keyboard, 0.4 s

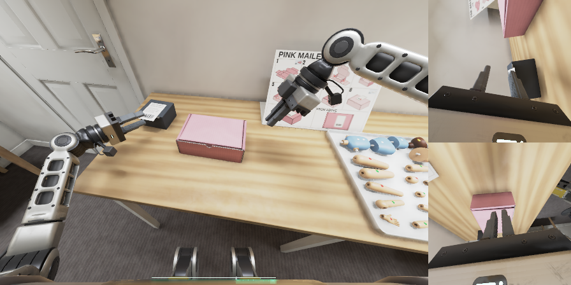R 174 282 339, -43 91 0, -1 0 -100, 10. L -265 331 407, 72 9 69, -29 94 19, 40. Base. Head 0 49. Camera 1246, 0 75 66, 100 0 0

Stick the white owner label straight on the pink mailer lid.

L> a41 f32 w3 k11 q11 l13
